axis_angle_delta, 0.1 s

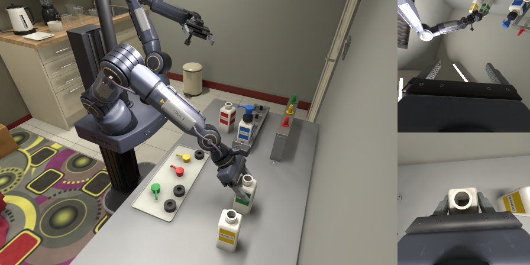R 692 -246 99, 66 2 -75, 3 -100 0, 65. L 293 206 405, 57 -82 -7, 74 55 -38, 110. Base. Camera 766 -763 722, -35 71 -62, 90 44 0

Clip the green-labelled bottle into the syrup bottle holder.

right position: 0.0 0.0 0.0; gripper: 2.5
left position: 0.0 0.0 0.0; rotation: 0.06 -0.99 -0.12 0.1
base: 0.0 0.0 0.0
